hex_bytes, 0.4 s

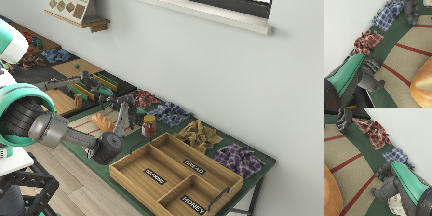R -103 873 1258, 0 100 0, 41 0 91, 35, tips 15 21 124, 21 72 125, 4 71 125, -12 71 121, -28 73 109. L -265 873 1419, 0 100 0, -91 0 -42, 34, tips 14 -22 125, 21 -72 125, 4 -71 125, -12 -71 122, -27 -74 109. Base. Camera 888, 2 52 85, 100 -5 0

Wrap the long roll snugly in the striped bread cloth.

80A7BC800800800800BFD8068207FF8007B580180179E80180079C8007FE79B8017FB84280A800800800C748067C18028008488018018608018008648007FF860800800800800
